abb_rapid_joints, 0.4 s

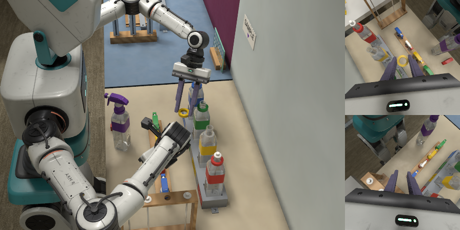R joints 99 66 -95 119 121 -83 -74, 322 -193 249, -26 38 -89, 81 58 1, 32. L joints 104 31 -111 82 133 -71 -78, 474 72 229, -23 -42 -88, -88 47 1, 41. Torso joints 346. Base. Camera 268 -1012 1241, 11 72 -68, 99 -13 2
T_ROB_R: MoveAbsJ [99.2,66.3,-95.0,119.2,120.7,-82.7,-74.2], vmax, fine, tool0;
T_ROB_R: g_MoveTo 32.1;
T_ROB_L: MoveAbsJ [103.8,31.0,-110.6,81.9,132.6,-71.1,-78.1], vmax, fine, tool0;
T_ROB_L: g_MoveTo 40.8;
Set_torso [346.2];
Set_base [0.0,0.0,0.0];

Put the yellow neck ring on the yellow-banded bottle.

T_ROB_R: MoveAbsJ [101.3,75.4,-93.9,113.0,123.9,-97.7,-93.1], vmax, fine, tool0;
T_ROB_L: MoveAbsJ [103.2,13.4,-107.7,58.6,136.6,-76.6,-76.0], vmax, fine, tool0;
T_ROB_L: g_MoveTo 32.5;
Set_torso [347.6];
Set_base [-0.1,0.0,0.0];
